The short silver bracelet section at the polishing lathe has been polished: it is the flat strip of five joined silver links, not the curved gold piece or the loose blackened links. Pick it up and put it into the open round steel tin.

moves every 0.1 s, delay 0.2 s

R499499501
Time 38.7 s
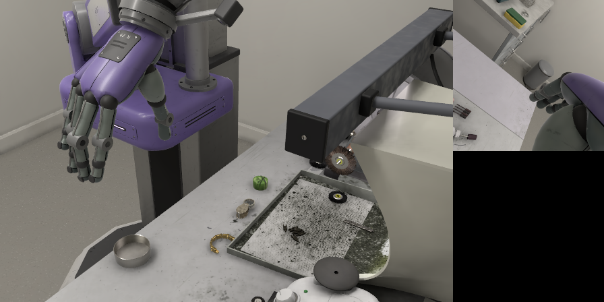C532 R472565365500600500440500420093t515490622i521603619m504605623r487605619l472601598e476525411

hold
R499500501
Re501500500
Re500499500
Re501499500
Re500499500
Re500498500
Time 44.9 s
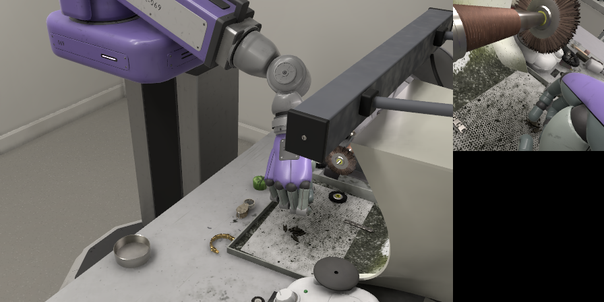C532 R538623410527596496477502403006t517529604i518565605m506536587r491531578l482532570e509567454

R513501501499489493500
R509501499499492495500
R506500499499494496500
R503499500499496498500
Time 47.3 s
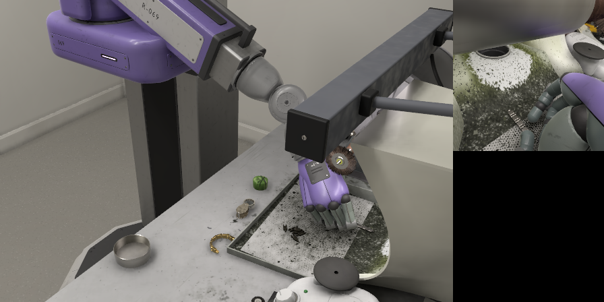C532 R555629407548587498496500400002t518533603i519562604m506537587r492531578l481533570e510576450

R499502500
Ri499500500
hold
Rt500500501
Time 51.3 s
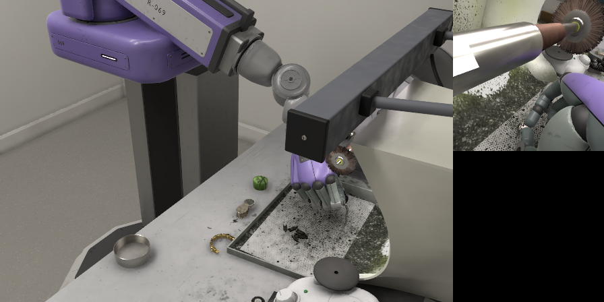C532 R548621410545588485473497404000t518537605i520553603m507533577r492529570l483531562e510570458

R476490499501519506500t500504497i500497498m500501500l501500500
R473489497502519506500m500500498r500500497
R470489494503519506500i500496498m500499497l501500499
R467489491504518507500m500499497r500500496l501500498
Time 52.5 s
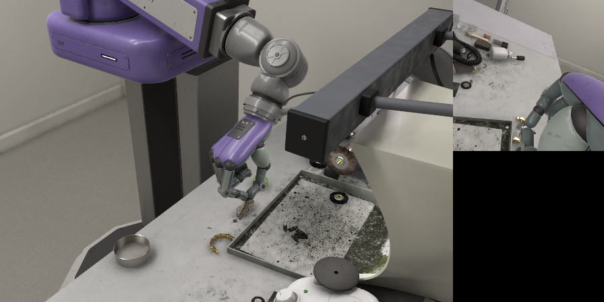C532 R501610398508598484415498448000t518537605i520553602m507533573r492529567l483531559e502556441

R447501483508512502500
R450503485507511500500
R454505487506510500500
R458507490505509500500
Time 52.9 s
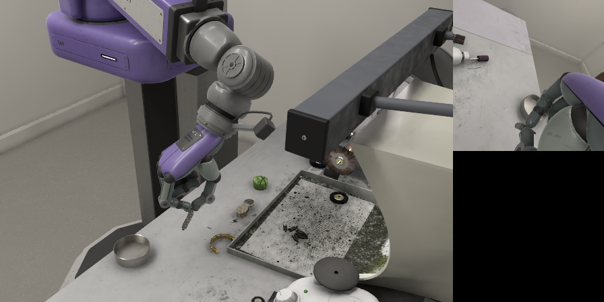C532 R480611392504600494407502463000t518537605i520553602m507533573r492529567l483531559e488555429

R463509492504508500500t500505496i501497498m500500499r500500497l501500500
R469513494503507500500
R477517496503505500500
R486520500
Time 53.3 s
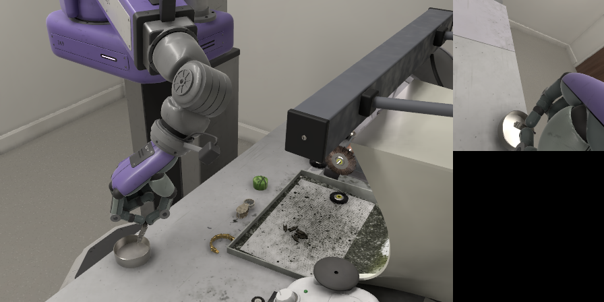C532 R465615389505600500403505474000t518537605i520553602m507533573r492529566l483531559e478557422

R494519504
R497516507
R498512508
R498509507t500504497i500499500m500500501r500501499l501500502
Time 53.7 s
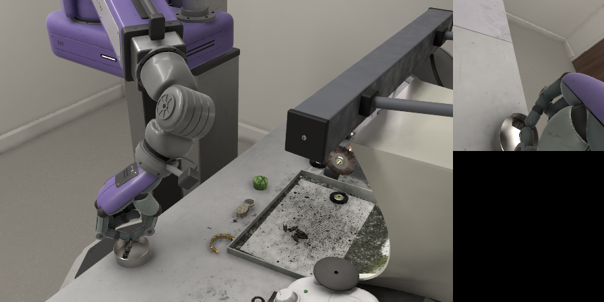C532 R461623390505600502403505477000t518537605i520552602m507533572r492529566l483531559e475564421

R498506505t500503497m500500503r500501501l501500503
R499503503m500500504r499501502l500500504
Rm500500504r499500502
hold
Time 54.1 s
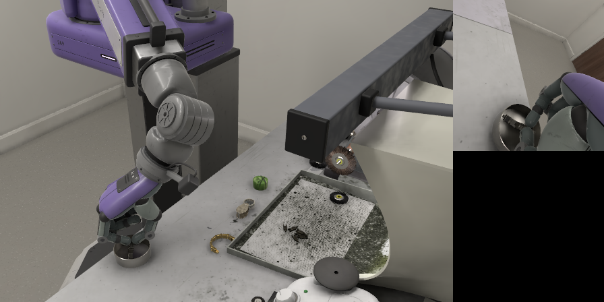C532 R461626392505600501403505476000t518538605i520553603m507533575r492530568l483531560e475566423

R499499500
hold
hold
hold
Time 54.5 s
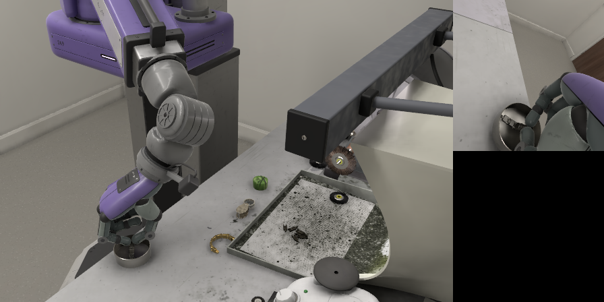C532 R461626392505600502403505476000t518538605i520554603m507533577r492530569l482531562e475566423

Rt500502499r500501500l501500501
Rt500501500i500499500r500501500l500500501
Rt500499500i500501500r500500499l500500499
Rr500499499l500500499
Ri500502500
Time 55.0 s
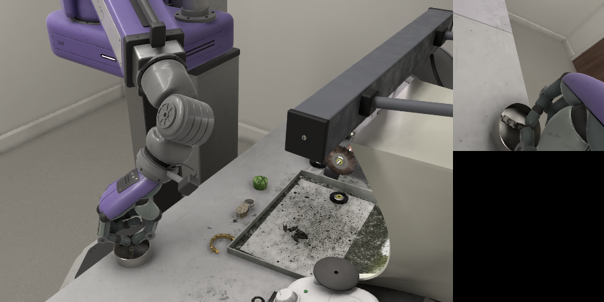C532 R461626392505600502403505476000t518537605i520554603m507533577r492530570l482531562e475566423

Rt500496501i499506501m500501504r500501503l500501502
Rt500493500i499508502m500502507r500501506
Rt499493499i498508501m499503507r500501507l501500506
Rt499496499m499502505l500501507
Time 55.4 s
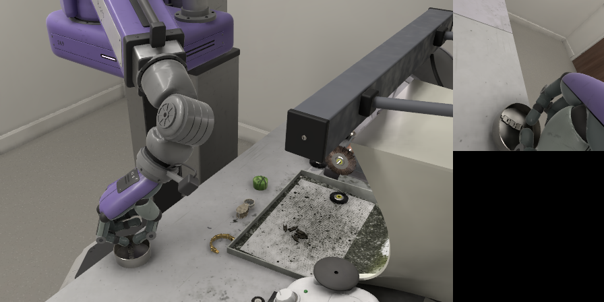C532 R461626392505600502403505476000t518535605i520558604m507533580r492530571l482531562e475566423

Rt499500500
Rt500501500r499501501l500501504
R499494500
R500487500m500501501
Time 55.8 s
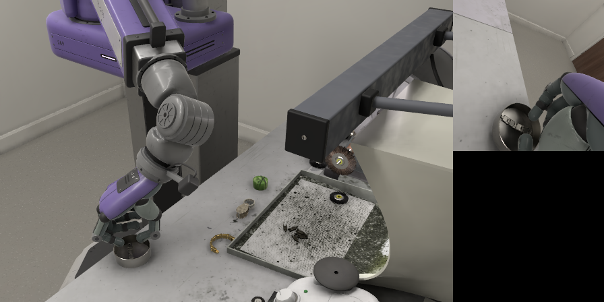C532 R461626392505600502403505476005t517531604i518564604m506536586r492531577l482532569e475566423

R501477500
R504470499
R509466496
R514466493
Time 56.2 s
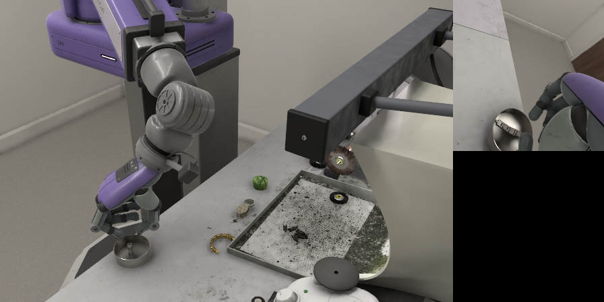C532 R462620392505600502403505476005t518531604i518564605m506537587r491532578l482532570e475562423

R516473492
R514482493
R509491495
hold
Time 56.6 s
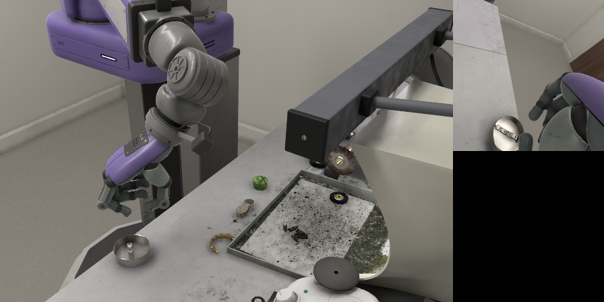C532 R468607389505600502403505477005t518531604i518564605m506537587r491532578l482532570e480550420

hold
R499499501
hold
hold
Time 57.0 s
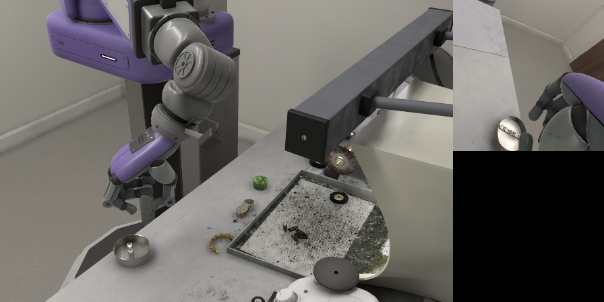C532 R469606388505600502403505477005t518531604i518564605m506537587r491532578l482532570e481550420

hold
hold
hold
hold
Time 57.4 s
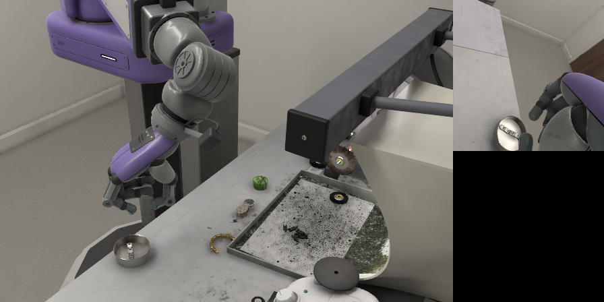C532 R469606388505600502403505476005t518531604i518564605m506537587r491532578l482532570e481550420

hold
hold
hold
hold
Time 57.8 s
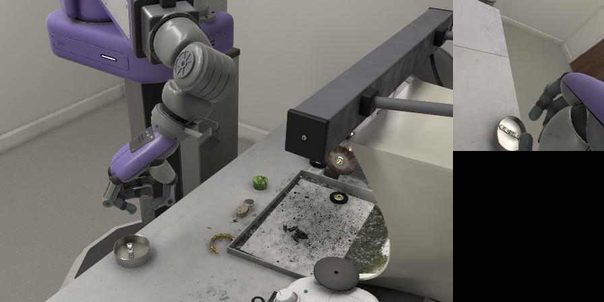C532 R469606388505600502403505476005t518531604i518564605m506537587r491532578l482532570e481550420

done
